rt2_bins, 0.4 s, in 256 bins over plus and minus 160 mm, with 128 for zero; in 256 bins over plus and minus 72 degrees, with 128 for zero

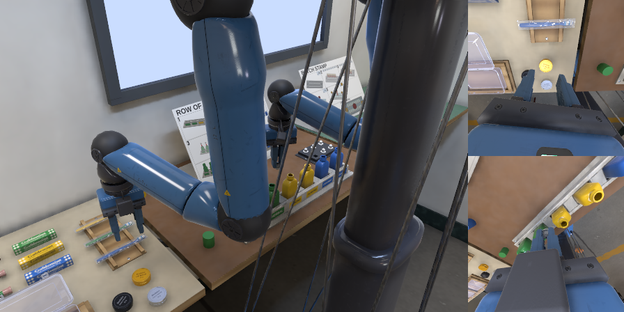R 288 -168 164, 1 -1 -100, -55 -83 0, 11. L 334 308 149, 0 0 -100, -22 -97 0, 45. Base. Camera -326 531 710, 66 -57 -49, -66 -75 -2

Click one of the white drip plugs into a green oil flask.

0 110 163 125 128 128 128 255 128 128 128 128 128 128 133 128 128 128
